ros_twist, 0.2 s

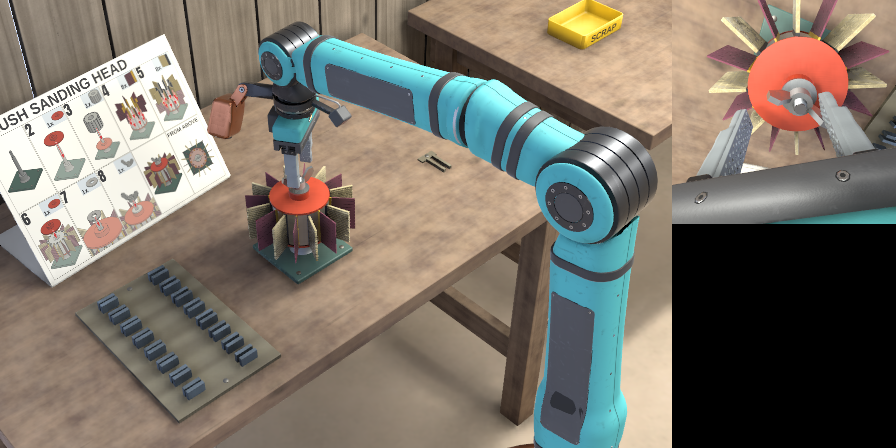R 639 100 977, 0 -1 -100, -63 78 -1, 62. Camera -522 830 2025, 62 -43 -65, -59 -81 -3

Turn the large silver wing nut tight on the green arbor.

twist: {linear: {x: 0.101, y: -0.026, z: -0.004}, angular: {x: 0.00, y: 0.00, z: 0.34}}
gripper: {position: 0.062}
